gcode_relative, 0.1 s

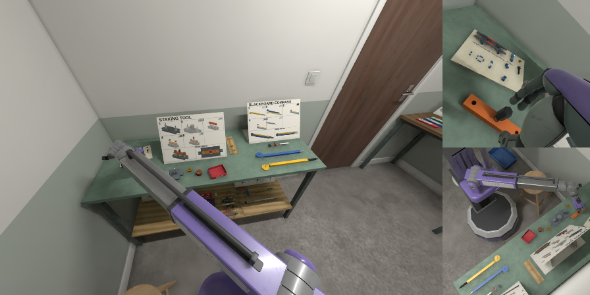R 724 529 892, 0 0 -100, 100 0 0, 41, tips 15 19 122, 24 75 123, 6 76 123, -9 32 78, -18 32 71. Base. Head -10 41. Camera 39 158 1544, 74 -13 -66, -17 -98 0

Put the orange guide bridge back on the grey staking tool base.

G91 G1 X3.3 Y0.1 Z-1.7 A0.0 B0.0 C0.0 S41.3
